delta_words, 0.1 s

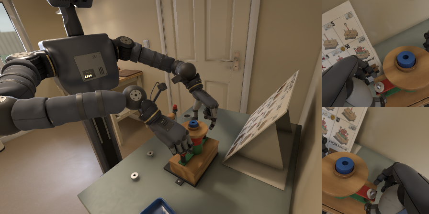R 22 346 398, 17 97 20, 75 0 -66, 27, tips 15 17 125, 15 75 126, 6 43 75, -10 40 66, -21 39 59. L 123 344 514, -17 97 -20, -76 0 65, 28, tips 16 -17 124, 15 -76 125, 6 -44 74, -10 -40 66, -21 -39 60. Camera 483, -6 43 90, 99 13 0

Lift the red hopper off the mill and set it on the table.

R right 1 down 12 near 1 tipaway 0 close 7t500505500i500494500m500500499r500500499l499500499 L down 13 tipaway 0 close 5t499496500i499504500m500500499r500500500l501500500
